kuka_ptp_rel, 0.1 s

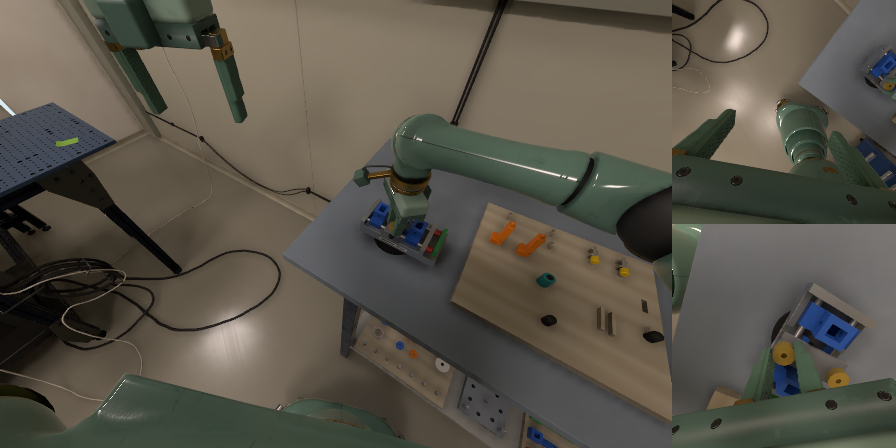R joints 91 17 -90 86 115 -105 -7, 513 -50 91, 0 -1 -100, 94 34 0, 24. L joints 145 50 -112 104 162 -120 92, 443 259 358, 0 0 -100, 0 -100 0, 110. Torso joints 285. Base. Camera 161 14 514, 61 12 -78, 19 -98 0

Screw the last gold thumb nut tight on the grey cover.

R: PTP_REL {A1 1.25, A2 -0.11, A3 -1.75, A4 -0.10, A5 0.59, A6 1.69, A7 11.60}
R: GRIP(0.0)
